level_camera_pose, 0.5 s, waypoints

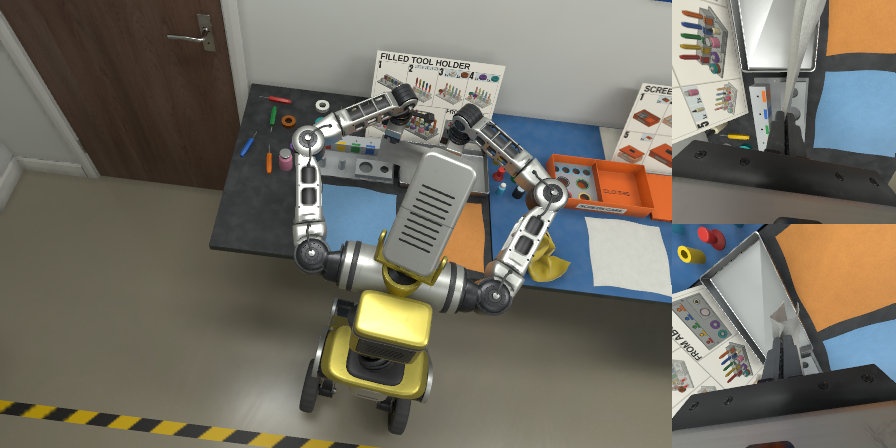R 418 1196 930, 4 99 15, -35 15 -92, 2. L 251 1196 992, 4 99 14, -35 15 -92, 2. Base. Camera 1387, 5 87 49, 100 -6 0
R604799482504599515465515408002 L563799498504599514465515408002 B500500500

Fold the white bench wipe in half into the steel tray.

R621801497506595531478532408000 L578802507505595532478532408000
